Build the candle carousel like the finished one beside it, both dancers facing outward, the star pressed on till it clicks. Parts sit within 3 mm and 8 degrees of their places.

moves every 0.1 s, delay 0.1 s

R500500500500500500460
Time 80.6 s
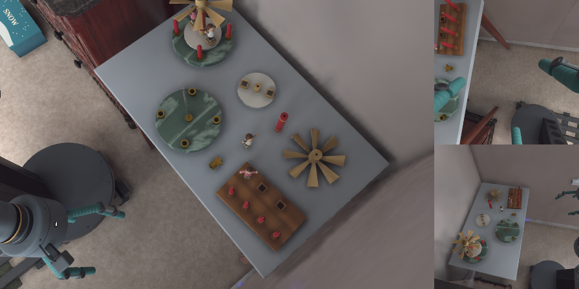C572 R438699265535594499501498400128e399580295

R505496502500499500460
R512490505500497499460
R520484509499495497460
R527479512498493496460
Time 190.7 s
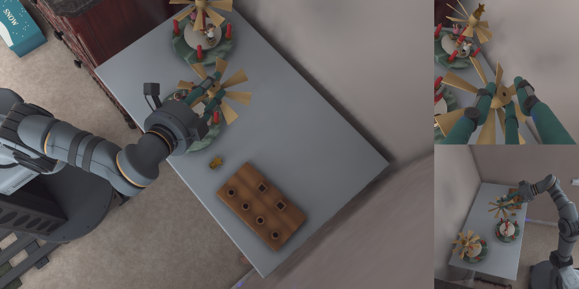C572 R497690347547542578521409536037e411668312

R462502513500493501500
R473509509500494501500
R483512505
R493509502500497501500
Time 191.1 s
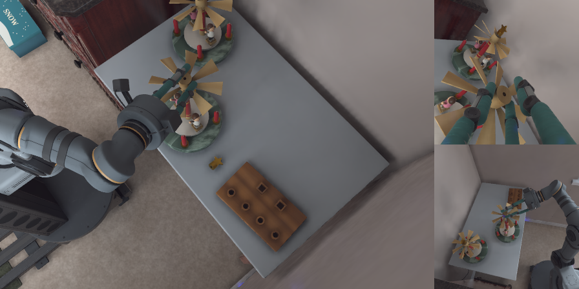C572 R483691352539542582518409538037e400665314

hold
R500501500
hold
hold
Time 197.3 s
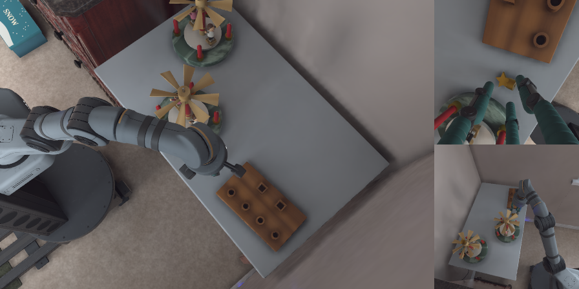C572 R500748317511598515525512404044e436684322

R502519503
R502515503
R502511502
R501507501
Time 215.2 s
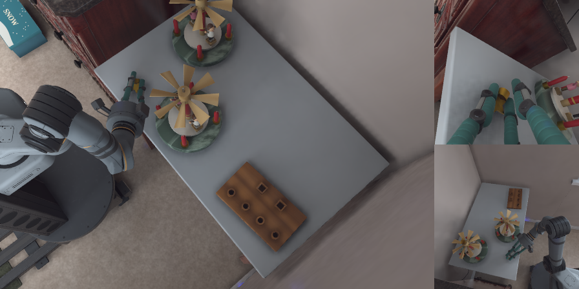C572 R439753384502538592490408538027e414669325

R498478508494498478500e456486539
R504475508491497474500e452487543
R510472504489496471500e453491542
R512472503488495471500e460495539
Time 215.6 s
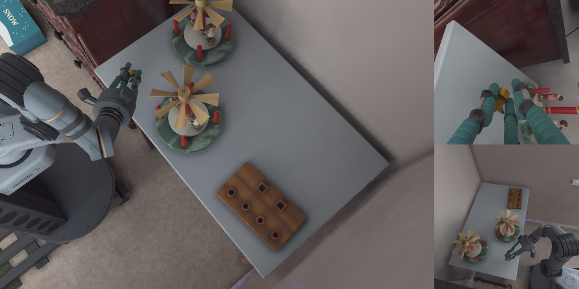C572 R439744386512545588463419546027e398664339

R512473503487494472500e465498536
R513475502486493473500e470499532
R513475500485492474500e473500526
R514475499484492474500e475500523
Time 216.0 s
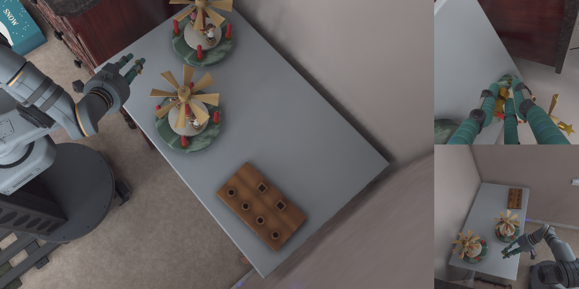C572 R444732387526554580430454555027e382662355

R514474498483491475500e479500521
R514474498481490477500e483500518
R515474496480489478500e487500514
R517473495480488479500e491500510
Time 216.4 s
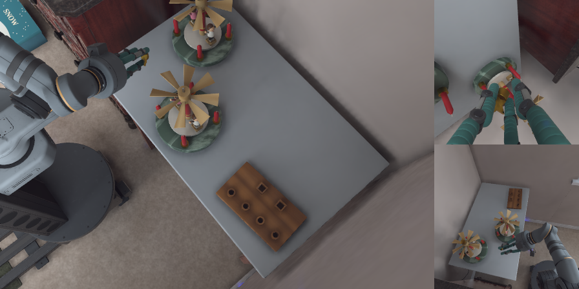C572 R451721386537563568413498549027e373662364

R518472494479488480500e496500505
R519470492478487481500
R521468488478486483500
R524466484478484485500
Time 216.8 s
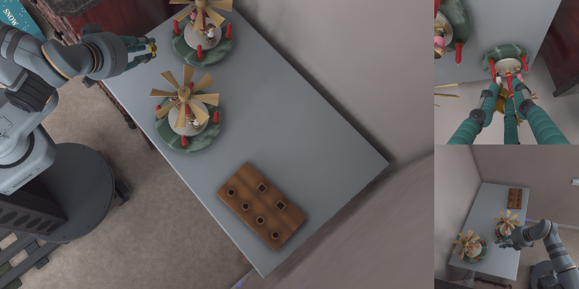C572 R458708383545571554411538525027e371662367

R526466478479484487500
R528468471480484488500
R528476463482485490500
R526490455485487493500
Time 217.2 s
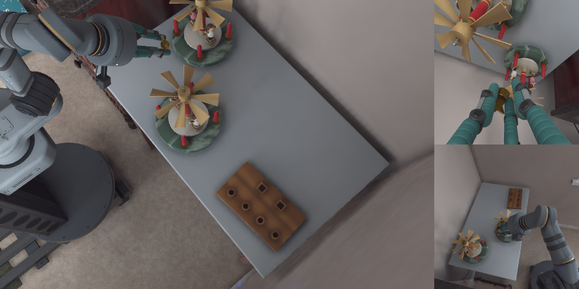C572 R471692372549578538421558482027e388663357

R520504455488490495500
R512518461491492496500
R506525474494495497500e494498493
R502525485496498498500e489496496
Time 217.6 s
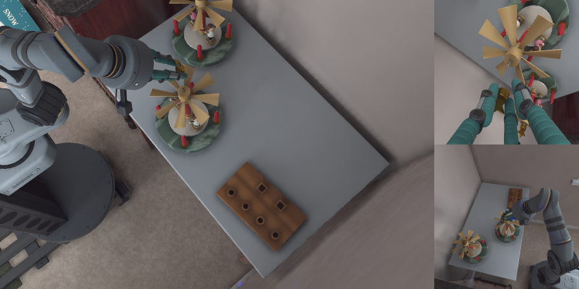C572 R478694355549581533428559462027e395664350

R500519493497499500500e491497498
R499509499
hold
R500500500500500500500
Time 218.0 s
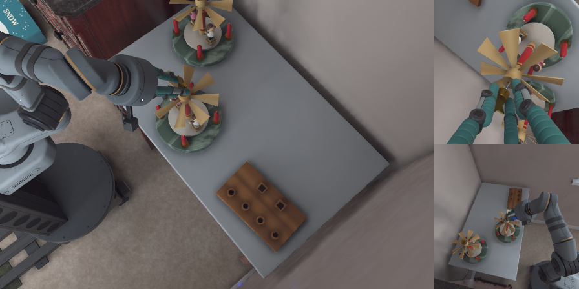C572 R479702351549582531430558458027e391663349

hold
hold
R500501500
R500502500501500500500
R500504500
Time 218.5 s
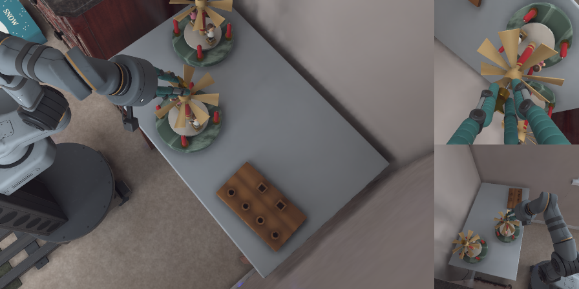C572 R479703351549582531430558458027e391663349

R500505500
R500504500
R500504500
R500505500
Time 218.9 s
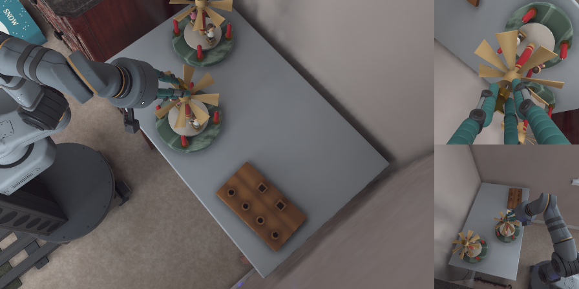C572 R479705351549581531430558458027e391663349

R500504500
hold
hold
R500501500500500500510
R500501500500500500507
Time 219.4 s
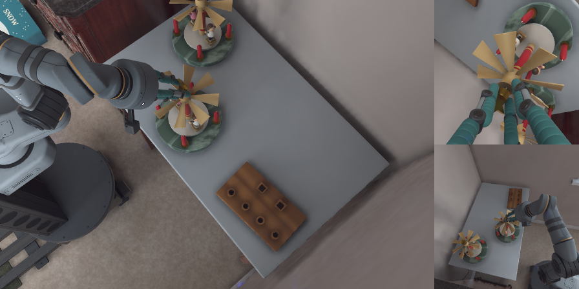C572 R479706351549581531431558458027e390663350

hold
hold
hold
hold
R498496499e497500496
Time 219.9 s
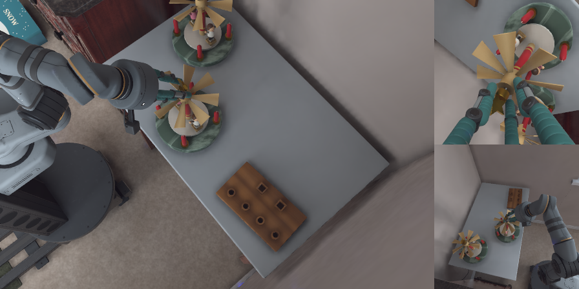C572 R479706351549581531431558458034e390663350

R492487497500499499500e493499490
R490479496501497498500e491499482
R494475498503494496500e494499472
R502478501504492495500e500500471
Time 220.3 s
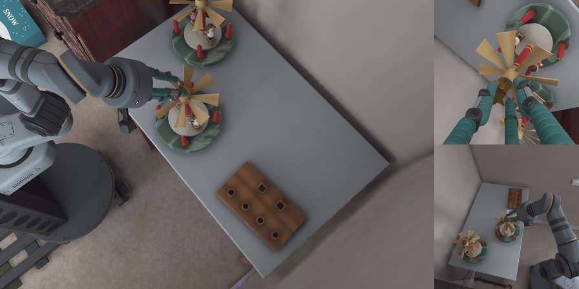C572 R476701350550580532432559457034e388662346

R511487503503493496500e509500480
R514495505502495497500e512500489
R509499504
hold
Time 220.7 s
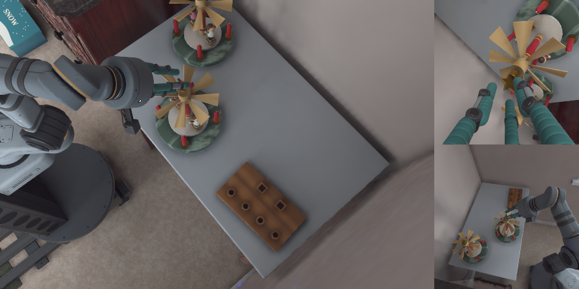C572 R479695351551576540440565453034e390662337

hold
hold
R500501500500500500481
R500502501
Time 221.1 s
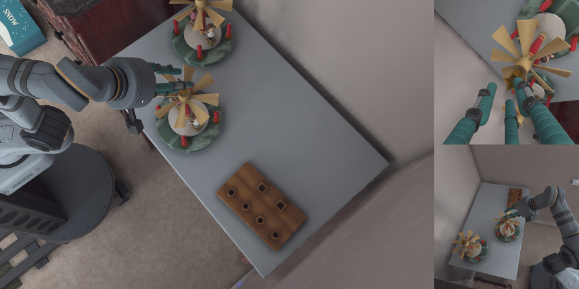C572 R480694351551576541441565453034e390662336

R500503501e497500497
R500504500e497500495
R500504499e497500496
R500504500e498500497
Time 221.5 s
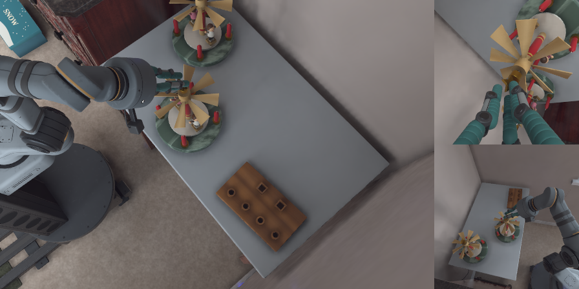C572 R480696351551576541441565453015e389662336

Re499500498
hold
hold
R500501500
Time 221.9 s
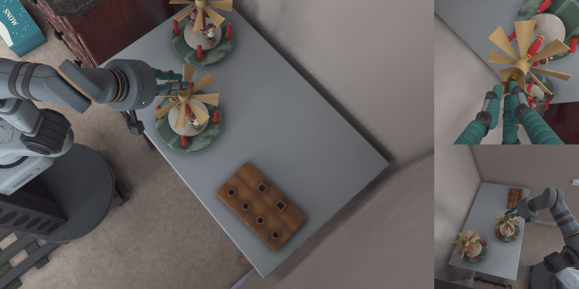C572 R480697351551576541441565453015e389662335

R501504500
R501506501
R501507501
R502510501
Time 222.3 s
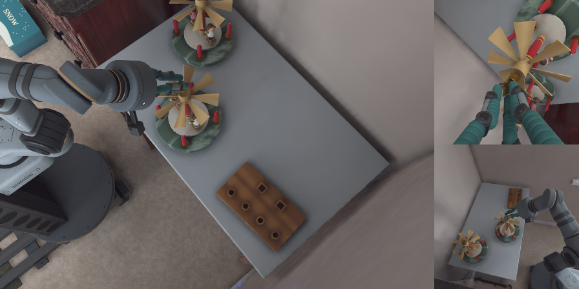C572 R480698352552575541442566453015e388662335

R502512502499500501500
R503513502
R503515502
R503516502
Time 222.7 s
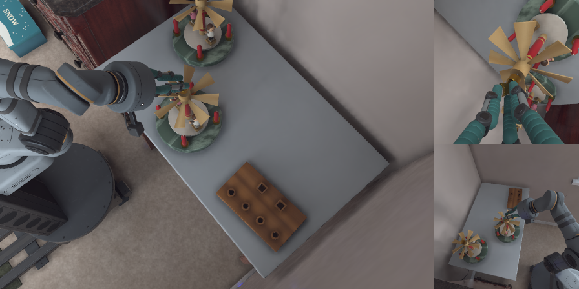C572 R480698352554574541443568454015e387662335

R503517502
R504518502
hold
hold
hold
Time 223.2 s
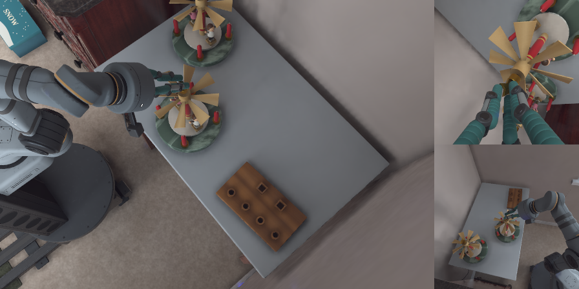C572 R480698352554573542443568454015e387662335

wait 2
R503503502501503504540
R502489501505508505540
R501482501512516508540
R497483500518524513538
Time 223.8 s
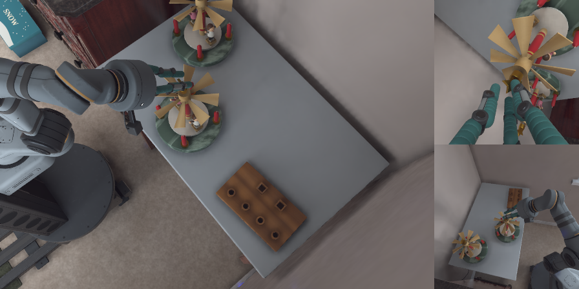C572 R481695352554573541436568464026e387663335

R498488501522528517500
R499490502523530518500
R499491501523531518500
R498492501523531518500
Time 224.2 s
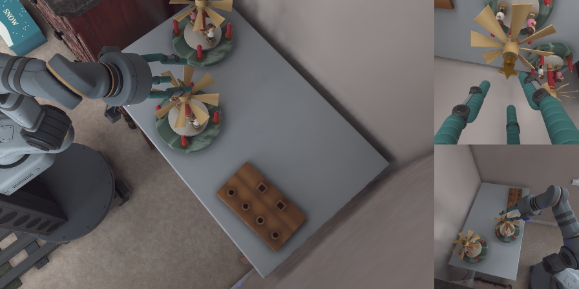C572 R480689352554573542416552518060e389662337

R498492501523530518500
R498492502523530518500
R498493502523531518500
R498493502523531518500
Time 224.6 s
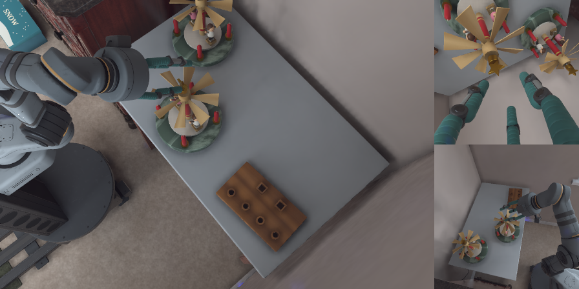C572 R479686353554573542428513568060e392663339

R498493501523531517500
R498493500523531518500
R497493501523531518500
R497494500523531518500
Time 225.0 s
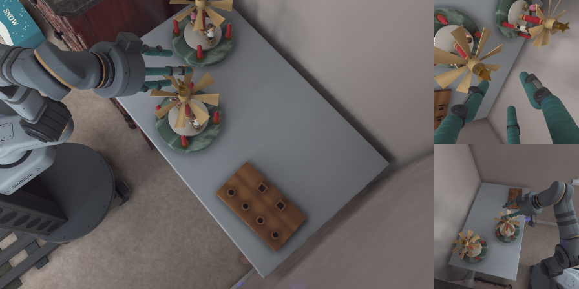C572 R478683353554573542470470591060e394663341

R497494501524531518500
R497494500524531518500
R497494500523530517500
R496494500523530517500
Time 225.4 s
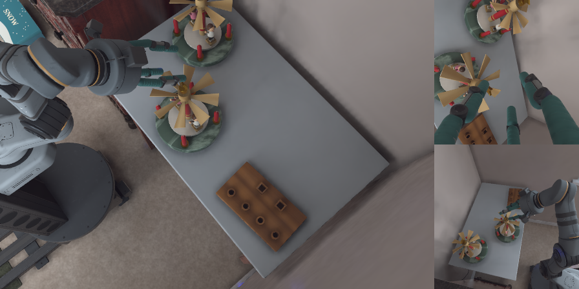C572 R476679353554573543531436570060e395663342

R496494500523530518500
R496495499523530518500
R496496498523531518500
R495495499523531518500
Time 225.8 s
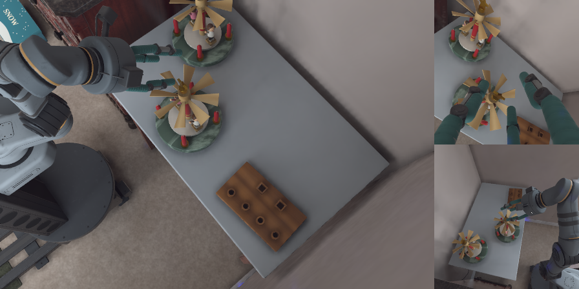C572 R475677353554572543568432528060e396664342

R494496498523531518500
R494498496523530518500
R494499496524530518500
R494500496524530518500
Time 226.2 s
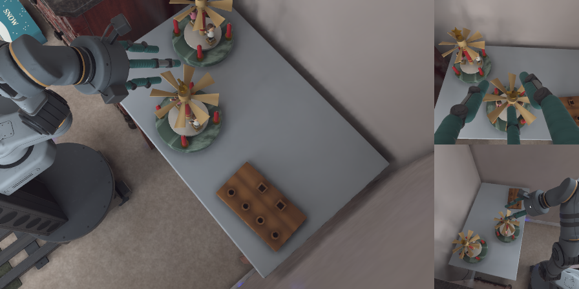C572 R472676352554572543584454470060e396664342

R494501496523530518500
R494501496523530518500
R494502495523531518500
R494503495523530519500
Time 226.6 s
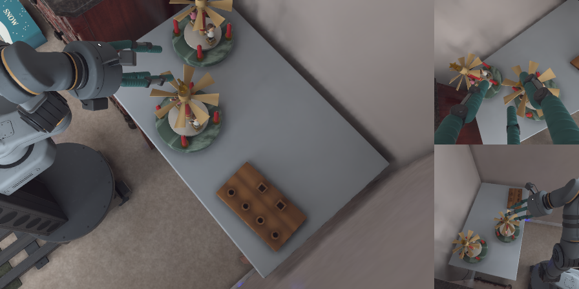C572 R469676350555571543565496424060e394664343

R493504495523530518500
R494505494523530518500
R493504495523530518500
R493505494524530519500
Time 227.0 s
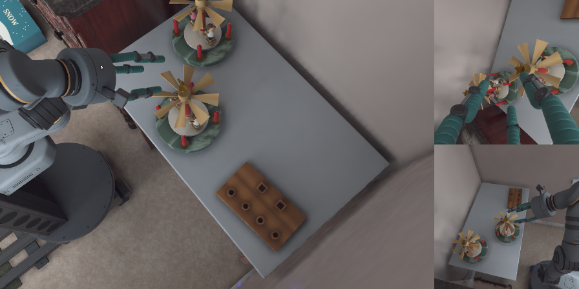C572 R466678347555571543520539410060e392664345

R492505494524530518500
R491505493523529518500
R491504494520525516500
R492503494516521513500
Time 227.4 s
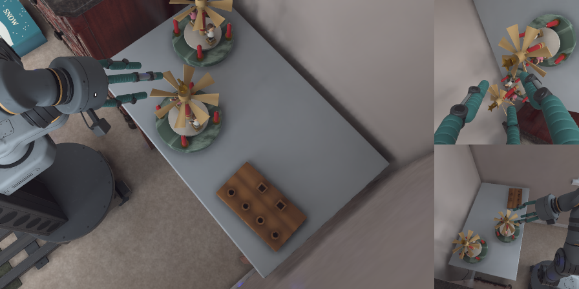C572 R462680345556571544469567432060e390663347

R493501496513516511500
R494499497510512508500
R497500497505507504500
hold
